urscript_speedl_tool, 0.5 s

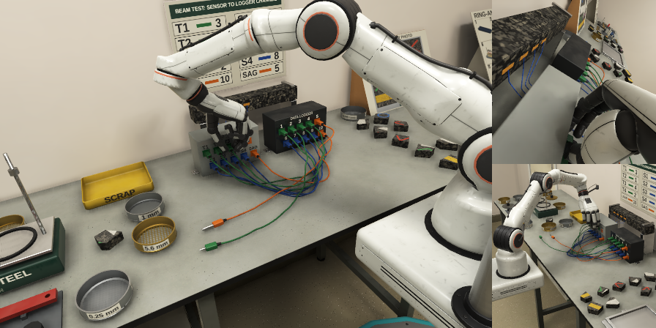R -88 446 920, -1 100 4, 94 0 35, 16, tips 21 50 176, 34 87 178, 9 88 178, -14 58 89, -31 57 80. Base. Camera 539, -4 49 87, 100 9 0

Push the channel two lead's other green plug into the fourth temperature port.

speedl(in_tool([-0.035, -0.005, -0.058, 0.01, 0.00, -0.11]), a=5)
rq_move(208)
set_thumb([0.001, -0.004, 0.001])
set_index([0.000, 0.000, 0.000])
set_middle([0.000, -0.002, 0.001])
set_ring([0.000, -0.002, 0.006])
set_little([0.001, 0.000, 0.005])
set_base([0.000, 0.000, 0.000])
